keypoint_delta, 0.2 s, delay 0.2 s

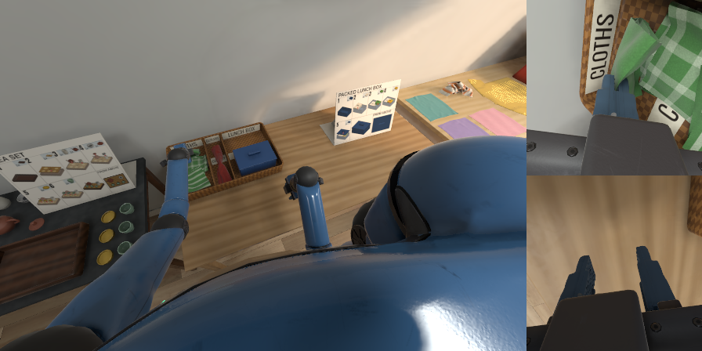R 121 714 352, -9 96 24, -34 -26 90, 47. L -408 727 590, -27 68 68, 24 73 -64, 3. Base. Camera 1597, 0 85 52, 100 0 0

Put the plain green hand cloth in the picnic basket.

R500500500 L507512482499498501501505496 B500500500
